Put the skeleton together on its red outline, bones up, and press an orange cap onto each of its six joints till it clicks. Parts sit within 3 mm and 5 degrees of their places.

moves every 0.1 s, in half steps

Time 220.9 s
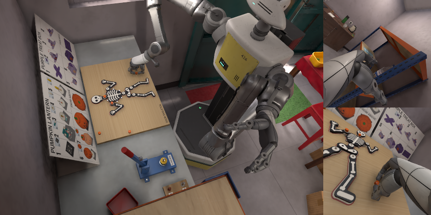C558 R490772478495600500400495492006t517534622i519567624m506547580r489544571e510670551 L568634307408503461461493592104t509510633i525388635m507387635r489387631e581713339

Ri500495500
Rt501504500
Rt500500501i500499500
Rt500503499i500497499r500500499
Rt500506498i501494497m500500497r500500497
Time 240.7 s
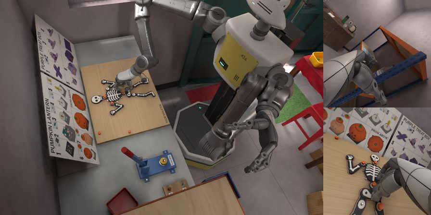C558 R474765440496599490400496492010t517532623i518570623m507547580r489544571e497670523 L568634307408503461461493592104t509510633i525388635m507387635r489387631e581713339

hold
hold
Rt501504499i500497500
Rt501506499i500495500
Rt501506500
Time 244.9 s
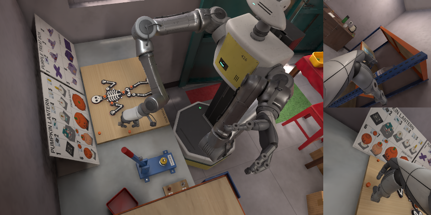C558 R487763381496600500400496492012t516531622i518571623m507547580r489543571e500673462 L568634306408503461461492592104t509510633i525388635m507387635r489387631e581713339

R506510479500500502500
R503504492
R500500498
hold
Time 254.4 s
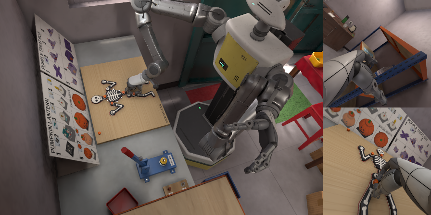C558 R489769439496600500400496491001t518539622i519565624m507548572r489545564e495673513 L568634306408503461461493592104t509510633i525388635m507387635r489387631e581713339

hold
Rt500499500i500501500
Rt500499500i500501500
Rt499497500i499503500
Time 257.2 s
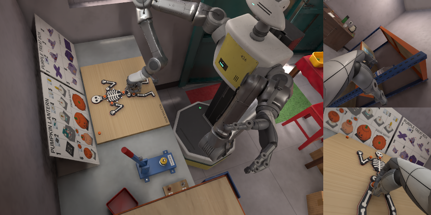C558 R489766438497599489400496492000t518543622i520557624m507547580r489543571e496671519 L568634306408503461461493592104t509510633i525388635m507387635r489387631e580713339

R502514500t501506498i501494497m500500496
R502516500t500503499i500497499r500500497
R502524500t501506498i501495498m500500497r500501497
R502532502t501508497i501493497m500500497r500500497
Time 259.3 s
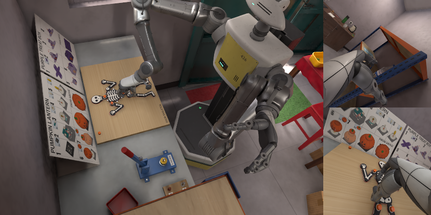C558 R480758424497600492400496492012t516531622i518571624m507546580r489543571e495665507 L568634306408503461461493592104t509510633i525388635m507387635r489387631e580713339

R442490403504500502500m500501501e494502407
R442494403504500502500e498510403
R440500403504500502500e502518402
R440504401504500502500e509520398
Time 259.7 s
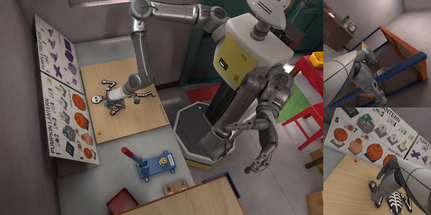C558 R466758401497600496400497492012t516531622i518571624m507547580r489543571e494666488 L568634306408503461461493592104t509510633i525388635m507387635r489387631e581713339

R440510401504500502500e515528395
R440516403504500502500e519544395
R445520414e522552404
R453520427502500504500e528550410 Le502510502
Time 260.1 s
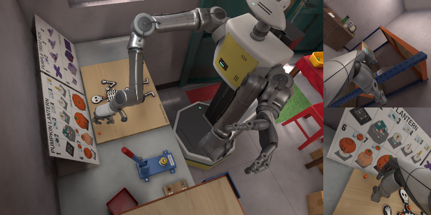C558 R453761381497600499400497492012t516531622i518571624m507547581r489543571e498672467 L568634306408503461461493592104t509510633i525388635m507387635r489387631e581713339

R465520448502500504500
R478516465
R488512483
R493504493500500502500
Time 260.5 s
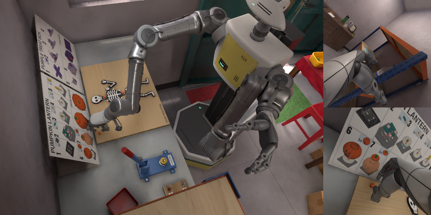C558 R449764373496600500400496492012t516531622i518571624m507547581r489543571e502679456 L568634306408503461461493592104t509510633i525388635m507387635r489387631e580713339

R498500500
hold
hold
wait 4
R502498504
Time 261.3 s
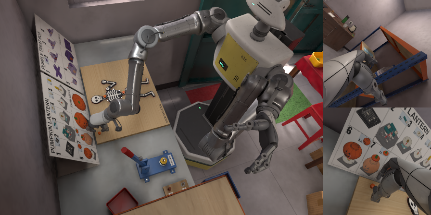C558 R449765373496600500400496492012t516531622i518571624m507547581r489543571e503680455 L568634306408503461461493592104t509510633i525388635m507387635r489387631e581713339

R501498506
hold
hold
hold
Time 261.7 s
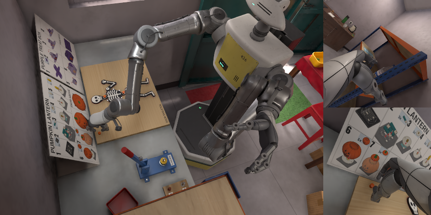C558 R449765374496600500400496492012t516531622i518571624m507547581r489543571e502680456 L568634306408503461461493592104t509510633i525388635m507387635r489387631e581713339

R502504502
R502512502
R502518504
R502520504
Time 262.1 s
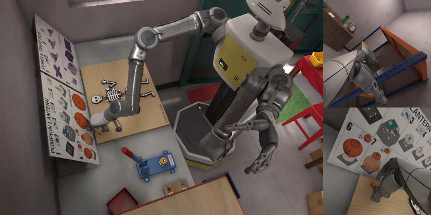C558 R449767374496600500400496492012t516531622i518571624m507547581r489543571e503682456 L568634306408503461461493592104t509510633i525388635m507387635r489387631e581713339

R502520504
R502518502
R502514502
R502512502
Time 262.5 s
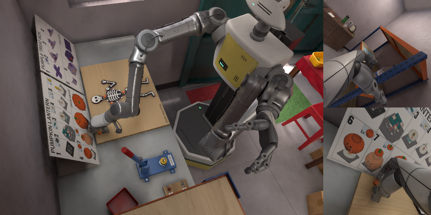C558 R449772374496600500400496492012t516531622i518571624m507547581r489543571e503685455 L568634306408503461461493592104t509510633i525388635m507387635r489387631e580713339

hold
hold
Rt500501501i500498500
Rt501504500i501495500
hold
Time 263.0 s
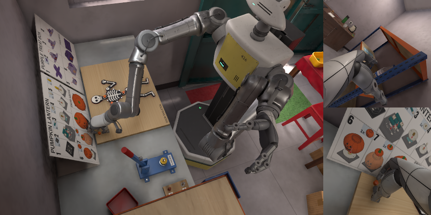C558 R449772374496600500400496492010t517532622i518569624m507547581r489543571e503685455 L569634306408503461461493592104t509510633i525388635m507387635r489387631e581713339

Rt501505500i501494500
Rt501504500i500495500
R506504503500500500500t501504500i500495500
Rt500504500i500494500
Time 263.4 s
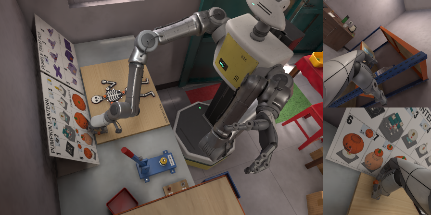C558 R448772374495600499400495492003t517537622i518566624m507547581r489543571e503685455 L568634306408503461461493592104t509510633i525388635m507387635r489387631e580713339

Rt501504501
Rt500501500i500498499
Rt500503499i501495498m500500499r500500499
Rt500505497i501492496m500500496r500500497
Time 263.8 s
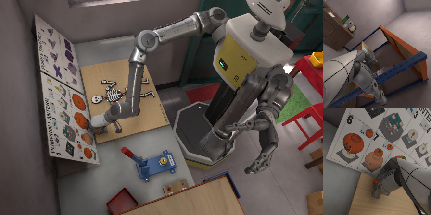C558 R448772374495600499400495492002t518538622i518565624m507547580r489543571e503685455 L568634306408503461461493592104t509510633i525388635m507387635r489387631e581713339

Rt500506497i501491496
Rt500506498m500500496r500500497
Rt500506498m500500497r500500497
Rt500506498i501493498m500500497r500500497
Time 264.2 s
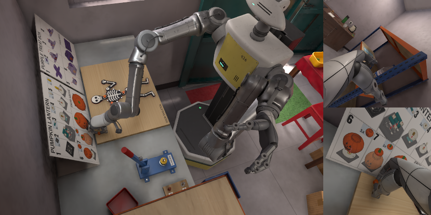C558 R448772374495600499400495492000t518539621i519564623m507547575r489544567e503685455 L568634306408503461461493592104t509510633i525388635m507387635r489387631e581713339

Rt500506498m500500497r500500497
hold
R504500500t500506499m500500497r500501497
R504494500
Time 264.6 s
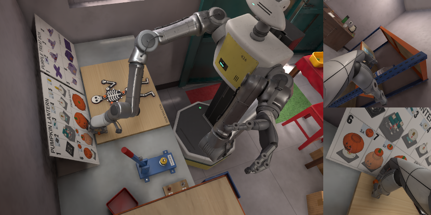C558 R448772374495600500400495492000t518539622i519564623m507547572r489544563e503685455 L568634306408503461461493592104t509510633i525388635m507387635r489387631e581713339

R504488500t500506498m500500497r500501497e503494492
R502476502t500506498i501494498m500500497r500501498e501486494
R502470504t500503499i501497499m500501498e500482500
R503468514m500501500r500501500
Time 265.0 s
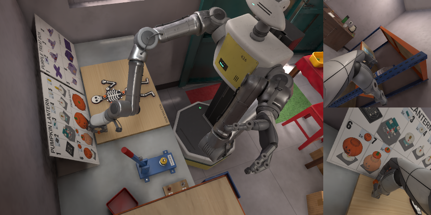C558 R449768374495600500400495492001t518539622i519564624m507548569r489545561e503682456 L568634306408503461461493592104t509510633i525388635m507387635r489387631e581713339

R503472528t500503499m500500502r500500502
R504476553t500503499i500497499m500500503
R504480577t500503499
R502484595t500504499i500496499m500500501e475468584
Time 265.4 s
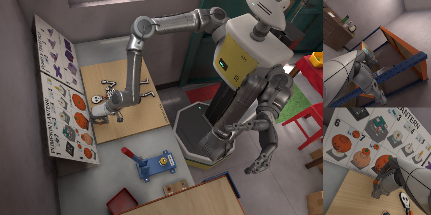C558 R449763387495600499400495492001t518538622i519564624m507548571r489545563e498676466 L568634306408503461461493592104t509510633i525388635m507387635r489387631e581713339

R503488607t500505498i501495498e478468592
R504492611i501494497m500500498r500501499e482476595
R506496613t500506498r500501498e486484593
R506500615t500507498i501493497m500501497e492486594
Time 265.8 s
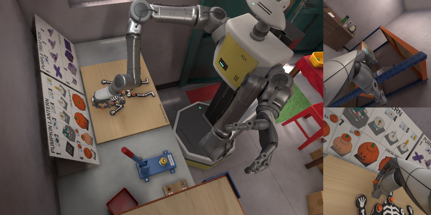C558 R450761410495600499400495492001t518539622i519563623m507548570r489546562e494669487 L568634306408503461461493592104t509510633i525388635m507387635r489387631e581713339

R504502613t500507498e498488592
R504506613t500507497r500500499e502494591
R505506609t500507497e507496587
R506506599e510498577
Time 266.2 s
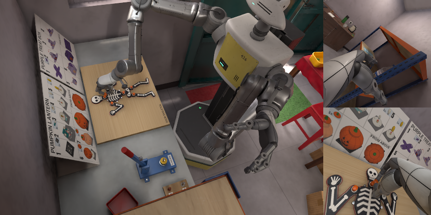C558 R450763430495600499400495492001t518539621i519563624m507549568r489546561e495667508 L568634306408503461461493592104t509510633i525388635m507387635r489387631e581713339

R505506585t500504499i501495498e511500564
R505506563t500502500i501497499m500499501r500500501
R503506545m500499502r500499502
R501502524m500499503r500499503
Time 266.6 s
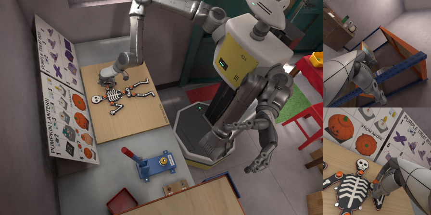C558 R450764446495600499400495492001t518538622i519564624m507548569r489546562e497666521 L568634307408503461461493592104t509510633i525388635m507387635r489387631e581713339

R503498512i500497499
hold
hold
hold
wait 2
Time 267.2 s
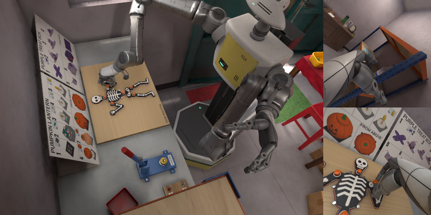C558 R451764446496600500400496492001t518538622i519564624m507548571r489545563e497666522 L568634306408503461461493592104t509510633i525388635m507387635r489387631e581713339

hold
hold
R502498496
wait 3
R502500500
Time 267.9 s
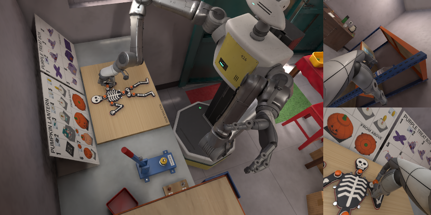C558 R451764446496600500400496492001t518538622i519564624m507548571r489545563e497666522 L568634306408503461461493592104t509510633i525388635m507387635r489387631e581713339

R502506498
R502510496
R502510498
R502510498
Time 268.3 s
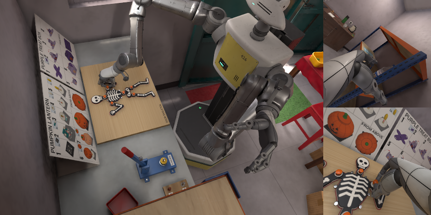C558 R451766445496600500400496492001t518538622i519564624m507548571r489545563e497668521 L568634306408503461461493592104t509510633i525388635m507387635r489387631e581713339

R502508500
R502506500
R502506500
hold
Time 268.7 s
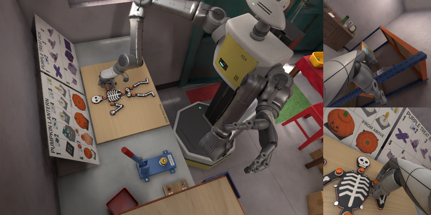C558 R450768445495600500400495492001t518538622i519564624m507548571r489545563e497669521 L568634307408503461461493592104t509510633i525388635m507387635r489387631e581713339

R502504500t500504499m500500501
Ri501497499
Rt500499501i500500501m499499509r500498508
Rt500502501i500497501
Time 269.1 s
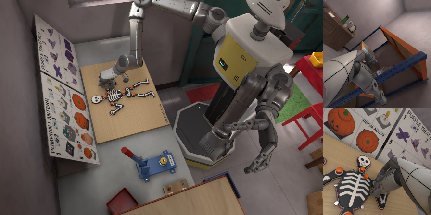C558 R450769445496600500400496492000t518542621i520560623m507548572r489545564e496670520 L568634306408503461461493592104t509510633i525388635m507387635r489387631e581713339

Ri500497501
Rt500504501i500495500m500501502
Rt500501500i500498499
Rt500503499i501496498m500501499r500500499
Rt500504498i501496497m500500497r500500497
